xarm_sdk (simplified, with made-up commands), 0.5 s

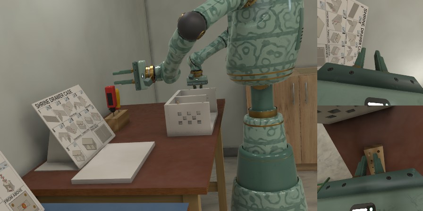R 372 -300 879, 0 -1 -100, 99 13 0, 19. L 515 386 1112, 96 27 -1, 1 0 100, 26. Base. Camera -166 1721 1297, 35 -91 -21, -93 -34 -11
right.set_servo_cartesian([371.6, -300.4, 879.1, -179.7, 0.4, 97.7])
right.set_gripper_position(147)
left.set_servo_cartesian([515.4, 385.9, 1111.9, 90.7, -0.1, 105.7])
left.set_gripper_position(200)
base.move(0.0, 0.0, 0.0)

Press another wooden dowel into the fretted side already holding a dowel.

right.set_servo_cartesian([368.9, -300.8, 856.2, -179.7, 0.4, 97.7])
left.set_servo_cartesian([515.4, 385.8, 1111.8, 90.7, -0.1, 105.7])
base.move(0.0, 0.1, 0.0)
